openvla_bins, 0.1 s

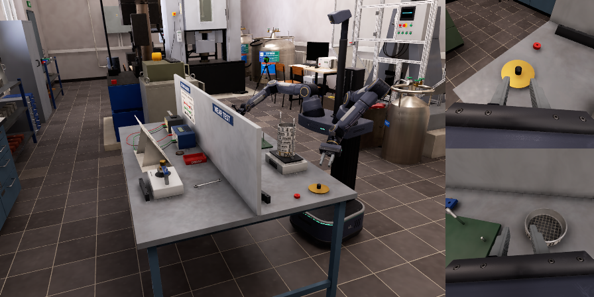R 34 -165 2515, -66 71 -25, -57 -26 78, 35. L 555 83 1766, -43 79 -43, -83 -17 53, 35. Base. Camera 848, -4 -93 -36

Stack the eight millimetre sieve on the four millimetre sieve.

127 128 129 128 128 128 81 128 128 128 128 128 128 80 128 128 128
